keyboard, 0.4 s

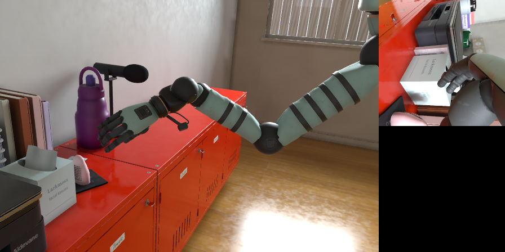R -180 352 823, -66 71 24, -45 -12 -89, 71, tips 15 4 124, 24 89 125, 5 90 125, -15 90 122, -37 89 109. Base. Camera 501, 2 33 94, 100 -5 0

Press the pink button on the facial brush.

esc
